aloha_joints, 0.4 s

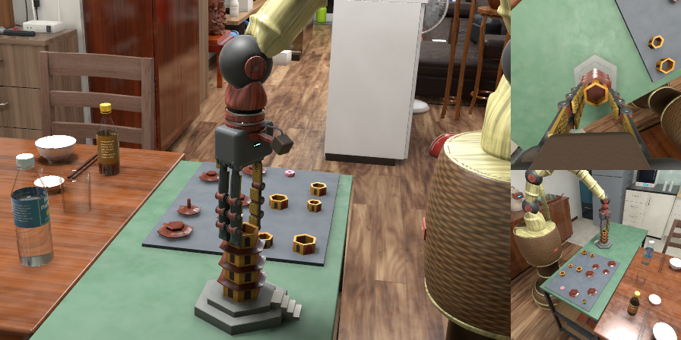R joints -34 22 30 85 0 43 64, 532 338 163, 0 0 -100, -50 -87 0, 47. Torso joints 227. Base. Camera 337 1301 649, 17 -92 -37, -98 -19 2
[-0.594, 0.390, 0.518, 1.486, -0.006, 0.743, 1.120, 0.36, 0.227, 0.000, 0.000, 0.000]

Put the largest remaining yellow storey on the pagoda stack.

[-0.594, 0.390, 0.519, 1.486, -0.007, 0.742, 1.121, 0.44, 0.227, 0.000, 0.000, 0.000]
